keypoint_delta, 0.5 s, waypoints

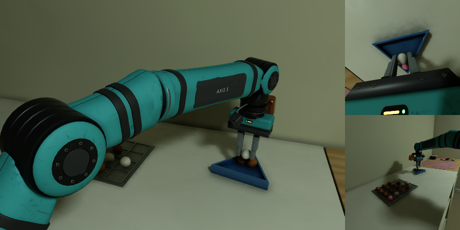R 228 489 822, 0 100 0, -89 0 46, 27. Camera 558, 2 42 91, 100 -5 0

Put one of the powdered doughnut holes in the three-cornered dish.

R499533500496501502504501498
